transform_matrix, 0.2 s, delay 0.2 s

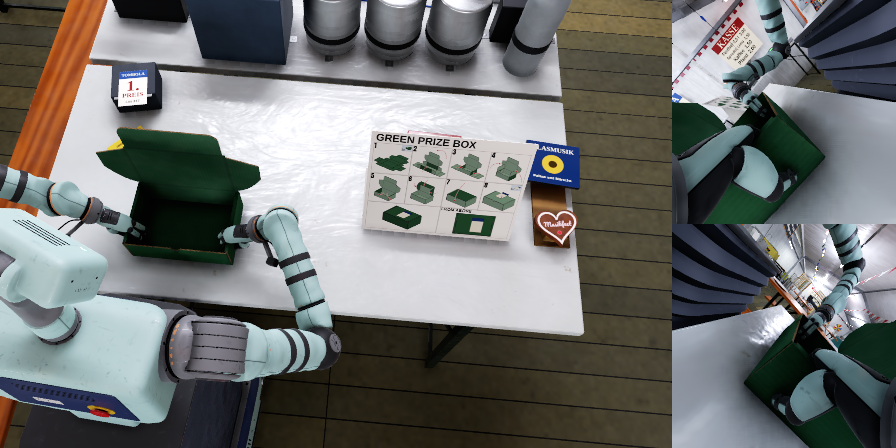R 373 -146 796, 0 19 -98, -3 98 19, 3, tips 12 34 101, 15 50 103, 4 51 104. L 360 103 796, 1 -19 -98, -4 98 -19, 3, tips 13 -33 102, 19 -49 104, 3 -49 103. Base. Camera -100 -455 2111, 40 5 -91, 16 -99 2
right matrix: -0.999 -0.032 -0.004 0.373 -0.032 0.981 0.192 -0.146 -0.002 0.192 -0.981 0.796; gripper: 0.003; thumb: 0.012 0.034 0.101; index: 0.015 0.050 0.103; middle: 0.004 0.051 0.104
left matrix: -0.999 -0.038 0.007 0.360 -0.039 0.981 -0.188 0.103 0.001 -0.188 -0.982 0.796; gripper: 0.003; thumb: 0.013 -0.033 0.102; index: 0.019 -0.049 0.104; middle: 0.003 -0.049 0.103
base: 0.000 0.000 0.000

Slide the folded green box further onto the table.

right matrix: -0.999 -0.032 -0.003 0.373 -0.032 0.980 0.195 -0.145 -0.003 0.195 -0.981 0.795; gripper: 0.008; thumb: 0.011 0.031 0.102; index: 0.014 0.052 0.103; middle: 0.003 0.053 0.104
left matrix: -0.999 -0.036 0.008 0.360 -0.037 0.981 -0.191 0.102 -0.001 -0.191 -0.982 0.796; gripper: 0.008; thumb: 0.013 -0.030 0.101; index: 0.019 -0.051 0.104; middle: 0.003 -0.051 0.103
